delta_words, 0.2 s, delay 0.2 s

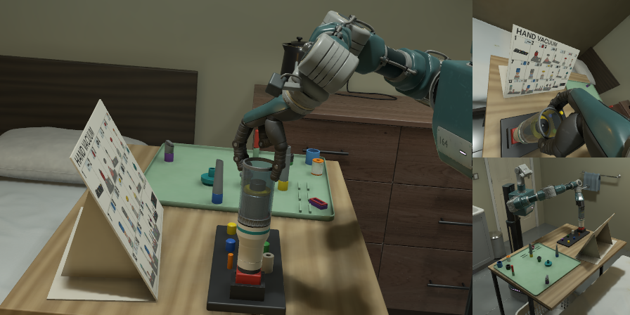R 65 358 1068, 0 100 0, -73 0 68, 51, tips 15 13 124, 23 79 125, 7 79 126, -10 43 56, -22 42 51. Base. Camera 615, 2 31 95, 100 -7 0

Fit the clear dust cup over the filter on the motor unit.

R down 1 near 1 ccw 12 open 1t500499500i500501500m500501500r500499500l500500500 B500500500
